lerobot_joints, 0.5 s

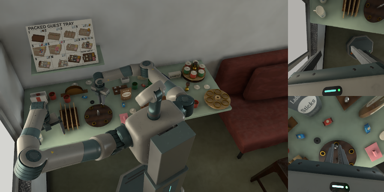R joints 83 6 -92 82 -97 86 -44, 612 68 59, 1 0 -100, -87 -50 -1, 16. L joints 19 122 -15 128 118 -76 25, 345 494 290, 0 0 -100, 0 -100 0, 128. Torso joints 662. Base. Camera -576 509 1558, 54 -38 -75, -54 -84 4
{"right_j1.pos": 83.1, "right_j2.pos": 6.2, "right_j3.pos": -92.0, "right_j4.pos": 82.2, "right_j5.pos": -96.9, "right_j6.pos": 86.0, "right_j7.pos": -43.6, "right_grip.pos": 13, "left_j1.pos": 18.7, "left_j2.pos": 121.9, "left_j3.pos": -15.4, "left_j4.pos": 128.3, "left_j5.pos": 117.7, "left_j6.pos": -76.4, "left_j7.pos": 25.4, "left_grip.pos": 100, "t1.pos": 662.1, "forward.pos": 0.0, "left.pos": 0.0, "turn_left.pos": 0.0}

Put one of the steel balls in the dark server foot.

{"right_j1.pos": 82.1, "right_j2.pos": 6.2, "right_j3.pos": -92.7, "right_j4.pos": 82.1, "right_j5.pos": -97.8, "right_j6.pos": 85.1, "right_j7.pos": -43.5, "right_grip.pos": 9, "left_j1.pos": 18.7, "left_j2.pos": 121.9, "left_j3.pos": -15.3, "left_j4.pos": 128.2, "left_j5.pos": 117.7, "left_j6.pos": -76.4, "left_j7.pos": 25.4, "left_grip.pos": 100, "t1.pos": 662.0, "forward.pos": 0.0, "left.pos": -0.1, "turn_left.pos": 0.0}
